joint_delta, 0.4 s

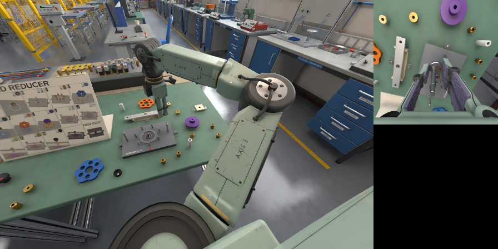R joints 65 110 -81 101 -69 95 116, 702 -95 133, 1 -1 -100, -98 -22 0, 28. Torso joints 590. Base. Camera 231 -30 521, 64 -26 -72, -38 -93 0

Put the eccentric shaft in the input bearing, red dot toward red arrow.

R457506472594504435778491 B500500500
